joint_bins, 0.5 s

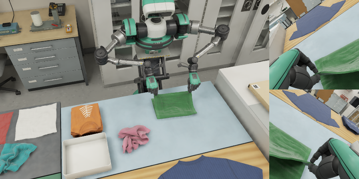R joints 77 53 -88 128 32 -72 85, 460 -86 925, 10 12 -99, 100 1 10, 0, tips 16 38 123, 17 55 124, 7 45 62, -10 43 56, -22 42 51. L joints 102 64 -114 128 37 -56 88, 476 165 924, 11 -12 -99, -99 -2 -10, 0, tips 16 -37 124, 17 -54 124, 7 -45 63, -10 -43 56, -22 -42 51. Torso joints 274. Base. Camera 1510 -416 2077, -69 12 -71, 17 98 -1

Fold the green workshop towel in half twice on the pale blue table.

115 131 113 135 101 131 144 0 128 128 128 128 128 128 128 128 128 128 128 128 128 128 128 116 130 114 135 96 130 149 0 128 128 128 128 128 128 128 128 128 128 128 128 128 128 128 128 128 128 128
